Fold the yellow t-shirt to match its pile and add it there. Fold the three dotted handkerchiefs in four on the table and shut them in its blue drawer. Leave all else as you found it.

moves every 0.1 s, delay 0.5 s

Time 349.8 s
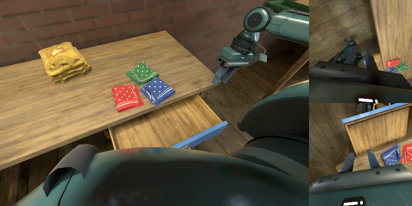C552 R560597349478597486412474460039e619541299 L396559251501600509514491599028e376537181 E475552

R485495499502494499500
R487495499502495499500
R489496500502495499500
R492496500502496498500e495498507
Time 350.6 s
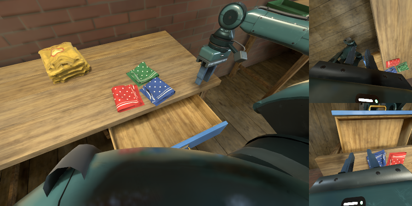C552 R544593347484598487422480441039e612545309 L396558251501600509514491599028e376537182 E475552

hold
hold
R491504507
R482508514
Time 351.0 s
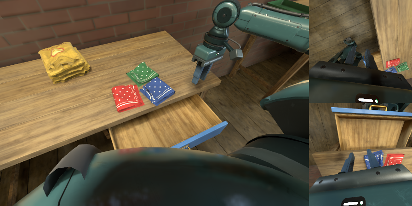C552 R541592347487598489424483437039e610544311 L396558251501600509514491599028e376537182 E475552

R479510516
R481510516
R482510515
R483510514501500500500
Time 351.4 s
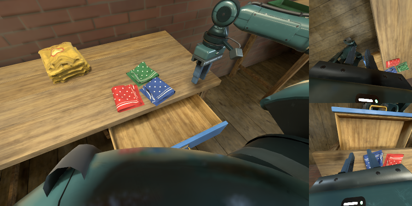C552 R541592348487598489425483437039e608544312 L396558251501600509514491599028e376537182 E475552

R484510513
R485511512501500500503
R486511512
R486511511
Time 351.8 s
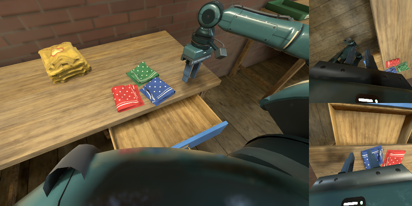C552 R531597356487598488425482437039e600548320 L396558251501600509514491599028e376537182 E475552

R487511511
R488511510
R489511508
R490512508
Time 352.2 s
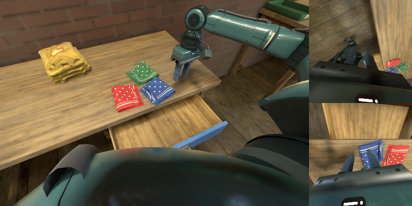C552 R525601360487599489425483436042e593551325 L396558251501600509514491599028e376537182 E475552

R491512507
R492512506
R493513506
R494513506
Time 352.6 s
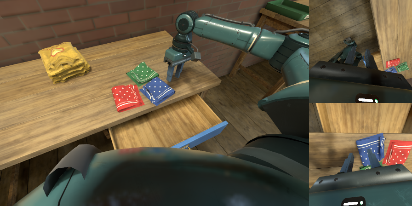C552 R519606365487599489425483436042e587553328 L396558251501600509514491599028e376537182 E475552

R495513505
R495512503
R497507501
R499502501
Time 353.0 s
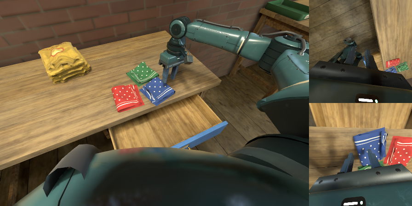C552 R515612369487599489425483436042e582556329 L396558251501600509514491599028e376537182 E475552

hold
R500500500
hold
R500503500
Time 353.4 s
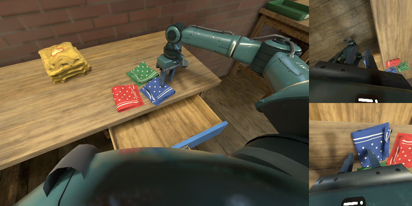C552 R513616370487599489425483436042e579558330 L396558251501600509514491599028e376537182 E475552

R500505500
R500506500
R500505500e500498500
R500505500
R500505500
R500506500
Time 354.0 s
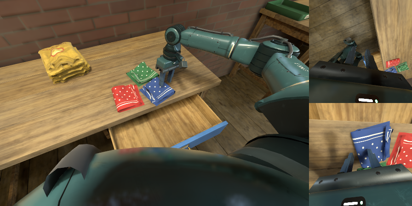C552 R513618370487599489425483436042e579559330 L396558251501600509514491599028e376537182 E475552

R500505500
R500503500
hold
hold
